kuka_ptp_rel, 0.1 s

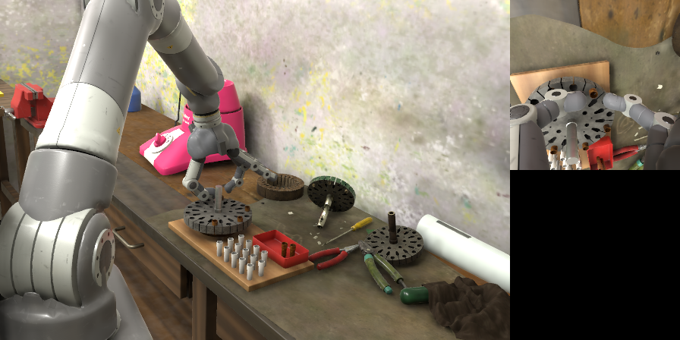R joints -58 39 -6 85 -22 57 40, 484 505 71, 21 1 -98, 98 5 21, 21, tips 0 -23 158, 30 124 157, 0 21 161, -30 123 159. Torso joints 629. Camera -4 -672 611, 41 84 -35, 91 -42 5

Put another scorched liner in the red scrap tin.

PTP_REL {A1 0.06, A2 0.29, A3 0.02, A4 0.01, A5 0.10, A6 -0.36, A7 0.11}
GRIP(14.7)
SET_thumb({thumb_x 0.0, thumb_y 3.9, thumb_z -0.1})
SET_middle({middle_x 0.0, middle_y -5.1, middle_z -0.9})
